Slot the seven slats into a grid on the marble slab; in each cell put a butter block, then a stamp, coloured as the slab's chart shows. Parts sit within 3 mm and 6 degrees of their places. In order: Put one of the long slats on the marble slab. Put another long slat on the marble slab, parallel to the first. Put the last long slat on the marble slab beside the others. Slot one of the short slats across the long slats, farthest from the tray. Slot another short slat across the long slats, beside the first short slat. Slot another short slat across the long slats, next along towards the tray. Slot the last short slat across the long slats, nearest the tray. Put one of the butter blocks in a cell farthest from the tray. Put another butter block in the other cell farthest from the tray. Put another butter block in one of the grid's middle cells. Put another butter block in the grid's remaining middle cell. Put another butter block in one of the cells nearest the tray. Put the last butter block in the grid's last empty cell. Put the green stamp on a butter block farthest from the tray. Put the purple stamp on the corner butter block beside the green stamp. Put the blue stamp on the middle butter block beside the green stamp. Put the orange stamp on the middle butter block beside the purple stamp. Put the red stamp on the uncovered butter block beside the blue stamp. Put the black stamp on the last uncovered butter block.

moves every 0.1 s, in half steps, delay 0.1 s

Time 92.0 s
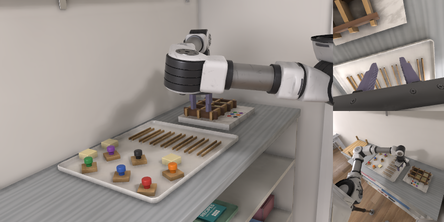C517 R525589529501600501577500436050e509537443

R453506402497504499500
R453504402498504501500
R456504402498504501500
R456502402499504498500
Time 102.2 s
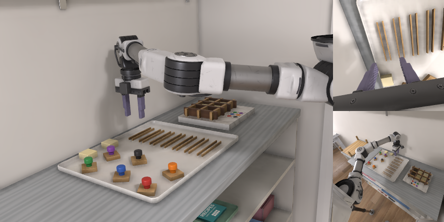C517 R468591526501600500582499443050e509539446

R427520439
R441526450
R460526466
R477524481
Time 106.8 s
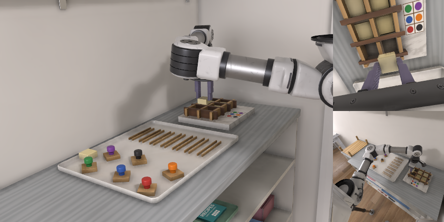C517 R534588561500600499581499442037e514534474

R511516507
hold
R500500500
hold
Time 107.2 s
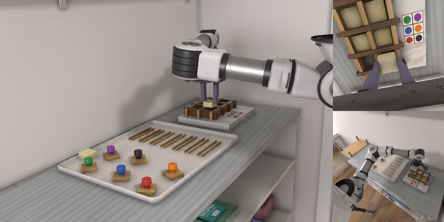C517 R538592563501600499581499442037e514536477

hold
R499506498498500501500
R499514498497500502500
R500520500
R500520500
R500516500
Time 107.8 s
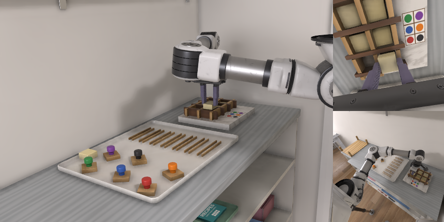C517 R538595563500600498581499442037e514537477

R498512501
hold
R500502500
hold
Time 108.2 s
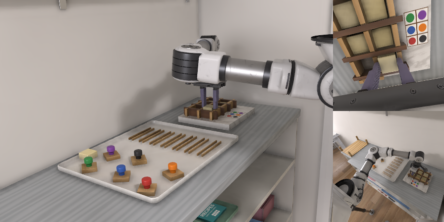C517 R537597563500600498581499442037e514538477

hold
R500500500500500500513
hold
hold
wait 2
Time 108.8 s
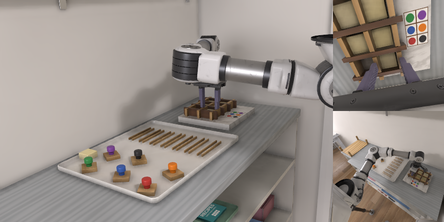C517 R538597563500600498581499442050e514538477

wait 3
R496482498
R488464491
R464458473e491490466
R440464457e485492446
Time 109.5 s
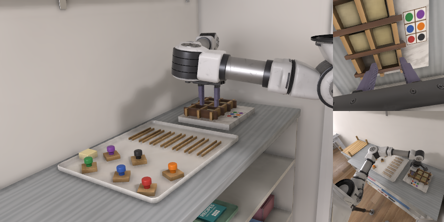C517 R536594562500600498581499442050e514536476

R421478445
R414486440
R412496437
R411502435
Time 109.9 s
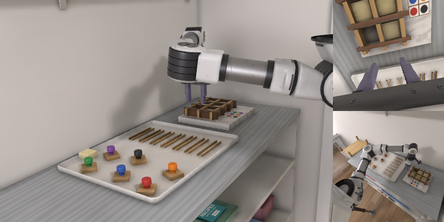C517 R522588552500600498581499442050e511535464

R411504435500500500500
R411504435
R412504437
R410504438500500500500
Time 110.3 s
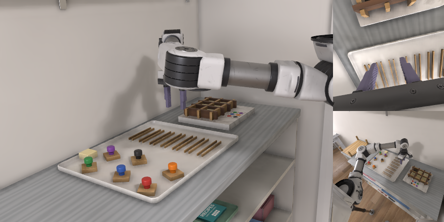C517 R503589539500600498581499442050e509536450

R412504437
R411504435
R411504435
R410504438500500500500
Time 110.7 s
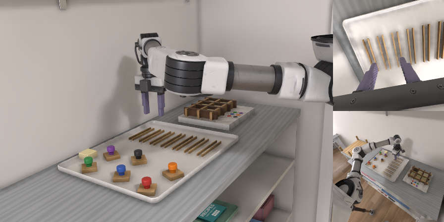C517 R484590525501600499581499441050e509537440

R410504438
R412502437
R412502437
R412504437
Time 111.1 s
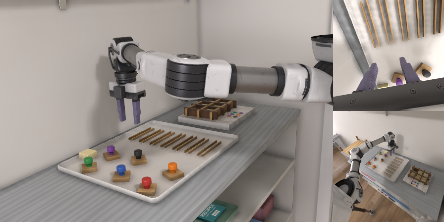C517 R465590512501600499581498441050e510538435

R412508437501500502500
R413510439
R421518445500500500500
R435524456
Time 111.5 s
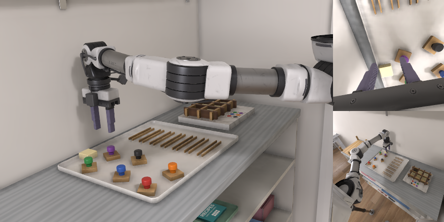C517 R447592499501600499581499441050e510539435

R456528471
R475526482501500502500
R490516495
hold
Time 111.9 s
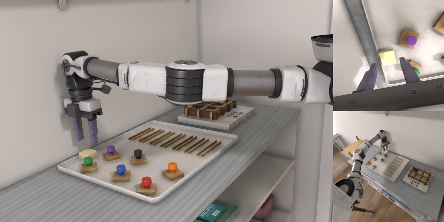C517 R437597492501600499581499441050e509542439

hold
hold
R501518502
R501536502
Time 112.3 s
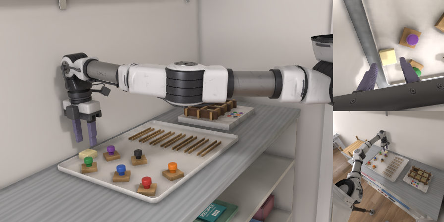C517 R436598491501600500581499441050e509543439

R499542503
R498532501500500500497
R500520500
R500510500
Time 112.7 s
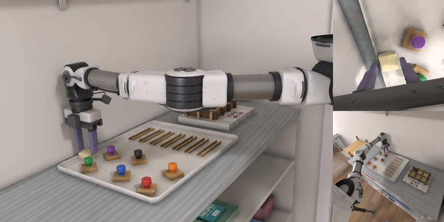C517 R436605492501600500581499441050e509546439

R500504500
R500502500500500500497
hold
R500500500500500500497
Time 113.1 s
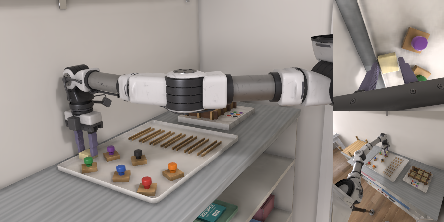C517 R436607492501600500581499441045e509547439

hold
R500500500500500500497
hold
R500500500500500500497
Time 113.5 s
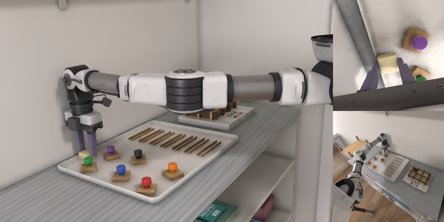C517 R436607492501600500581499441040e509547439

hold
R500496500
R500478500
R504460502500500500497
R518448515
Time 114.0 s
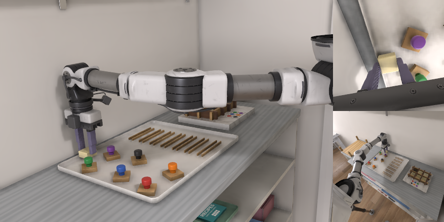C517 R436604492501600500581499441038e509546439

R536448532
R558460551
R572472564
R581482570e501498497
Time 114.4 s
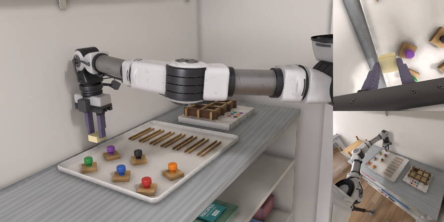C517 R445595500501600500581499441037e509541437

R583488573
R583492573
R583492573
R583490573
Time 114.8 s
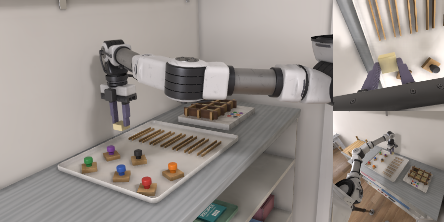C517 R462592515500600499581499441037e509540438

R583490573
R582488572
R583488573
R583488573
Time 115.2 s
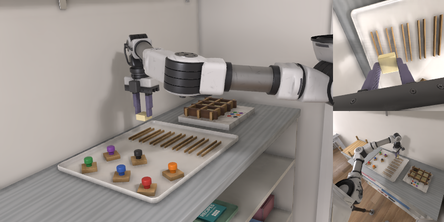C517 R480589530501600499581499441037e509538444

R583490573
R582490572
R582490572
R583490573
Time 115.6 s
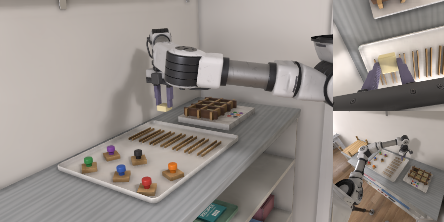C517 R497587545501600499581499441037e510536455

R583492573
R583498573
R582504572
R573514565
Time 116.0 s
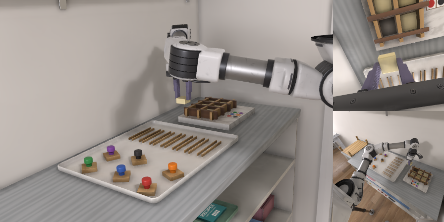C517 R515586561501600499581499441037e512535469

R561522554
R541526536
R523526521e505518520
R508516509e501516509
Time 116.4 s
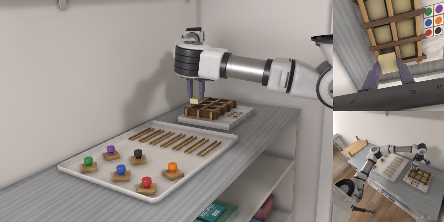C517 R526591571501600499581499441037e516536481

hold
hold
hold
R500508500
R500516500
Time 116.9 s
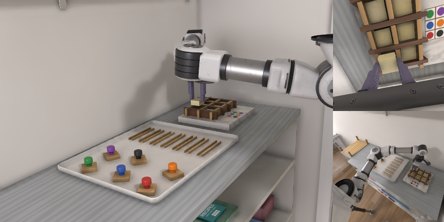C517 R527592571501600499581499441037e516538482

R499520498498500501500
R499520498
R500516500
R500512500
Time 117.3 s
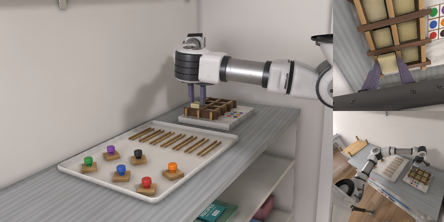C517 R527596571500600499581499441037e516540482

hold
R500502500
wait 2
R500500500500500500513
hold
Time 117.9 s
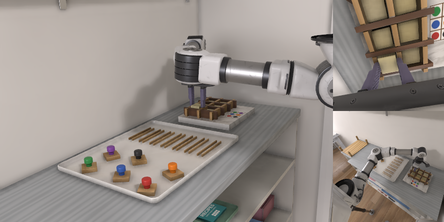C517 R527597571500600499581499441037e516540482

hold
hold
hold
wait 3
R497480495
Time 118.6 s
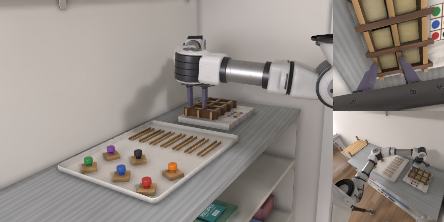C517 R527597571500600499581499441050e516540482

R490462487500496500500
R468456463500490500500
R448464438500486500487
R433478422500482500500
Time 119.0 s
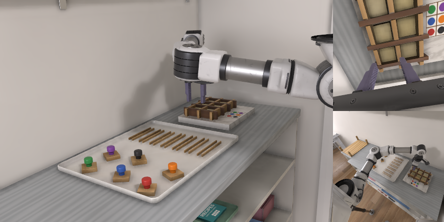C517 R524591568500600499583499444050e515537479

R429490415500480500500
R426498414500478500500
R425500412500478500500
R425502412499478498500
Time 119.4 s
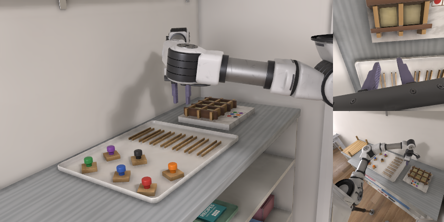C517 R509588551500600499590499456037e510536461

R425504412499478498500
R425506412500478500500
R427504411498478501500
R427504411498478501500
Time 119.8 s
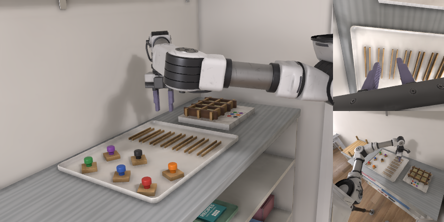C517 R493589532501600500596499471037e509536444

R426504414500478500500
R426504414500478500500e508512444
R425504412500480500500
R425504412500480500500
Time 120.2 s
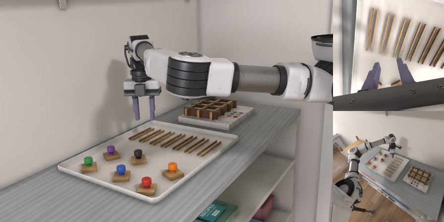C517 R478590514501600499599499487037e511537431

R425502412500478500500
R426502414500478500500
R428504413500478500500
R428506413498478501500
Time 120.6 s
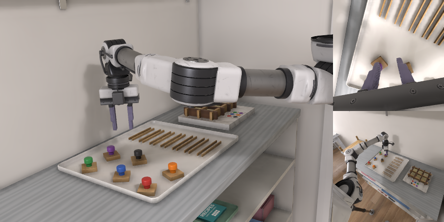C517 R462590496502600500600498503037e513538422

R426510414498478501500
R433518422501482502500
R442526432501484502500
R460528454500488500500
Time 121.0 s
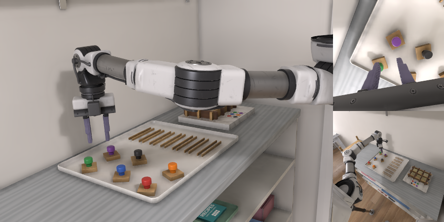C517 R447593478502600500598498518037e514540418

R478526476498494501500
R492518491
hold
hold
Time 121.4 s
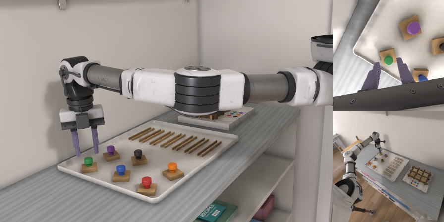C517 R441598471501600500597499523037e513542418

hold
R500512500
R500526500
R500532500
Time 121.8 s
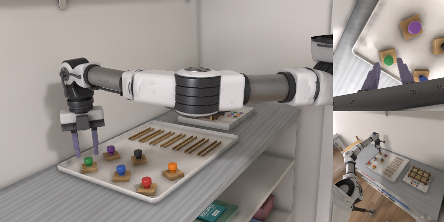C517 R441600471501600500597499523037e514542418

R498526501500500500476
R500516500
R500508500
hold
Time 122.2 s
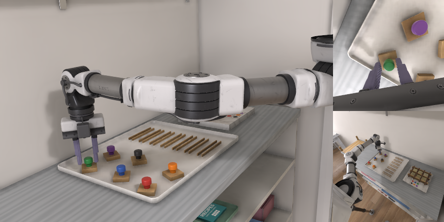C517 R441605471501600500597499523026e513545418

hold
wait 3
R500478500
R502458503
R516446518500498500500
